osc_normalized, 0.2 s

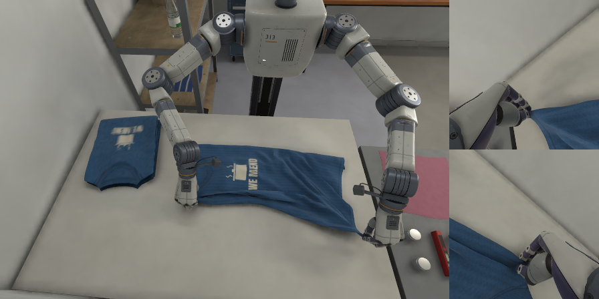R 671 -303 815, 0 0 -100, 100 0 0, 0, tips 15 31 124, 21 46 124, 5 46 125, -12 47 122, -28 49 109. L 764 288 866, 0 0 -100, -100 0 0, 0, tips 15 -42 125, 22 -52 126, 4 -48 126, -12 -47 122, -28 -49 109. Base. Camera 950 -146 1641, -54 -6 -84, -8 100 -2

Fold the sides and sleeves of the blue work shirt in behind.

[-0.007, -0.006, 0.053, 0.000, 0.000, 0.000, 1.00, 0.000, 0.000, 0.000, 0.000, 0.000, 0.000, 0.000, 0.000, 0.000, 0.000, 0.000, 0.000, 0.000, 0.000, 0.000, -0.030, 0.007, 0.064, 0.000, 0.000, 0.000, 1.00, 0.000, 0.000, 0.000, 0.000, 0.000, 0.000, 0.000, 0.000, 0.000, 0.000, 0.000, 0.000, 0.000, 0.000, 0.000, 0.000, 0.000, 0.000]
